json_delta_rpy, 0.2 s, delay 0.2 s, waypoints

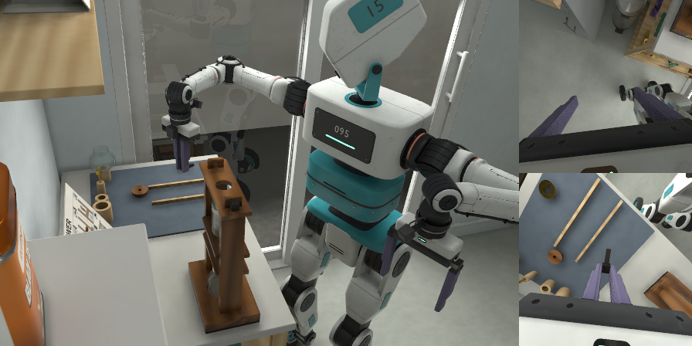R 363 -445 199, 1 1 -100, -8 100 1, 17. L 329 369 267, 0 0 -100, 0 -100 0, 128. Base. Camera 1129 647 1042, -60 -58 -54, -72 69 5

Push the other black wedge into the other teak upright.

{"right": {"position": {"x": 37.6, "y": 53.8, "z": 43.4}, "rotation": {"roll": 0.4, "pitch": -0.1, "yaw": -17.4}, "grip": 0.00}, "left": {"position": {"x": 0.0, "y": -0.2, "z": 0.3}, "rotation": {"roll": -0.1, "pitch": 0.0, "yaw": 0.0}}}
